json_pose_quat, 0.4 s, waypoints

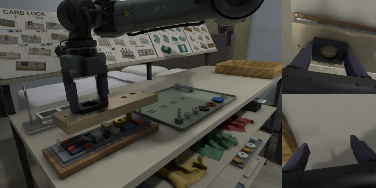R 428 -346 221, 0 0 -100, 0 100 0, 94. L 362 579 118, -5 0 -100, 0 -100 0, 70. Base. Camera -42 778 271, 70 -65 -29, -69 -73 -3
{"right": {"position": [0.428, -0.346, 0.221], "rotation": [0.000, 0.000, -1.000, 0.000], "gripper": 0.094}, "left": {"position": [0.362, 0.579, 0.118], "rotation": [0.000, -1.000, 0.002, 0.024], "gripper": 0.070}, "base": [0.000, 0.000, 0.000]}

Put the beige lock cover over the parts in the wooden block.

{"right": {"position": [0.428, -0.346, 0.222]}, "left": {"position": [0.354, 0.603, 0.107], "rotation": [-0.001, -1.000, 0.002, 0.002], "gripper": 0.060}}
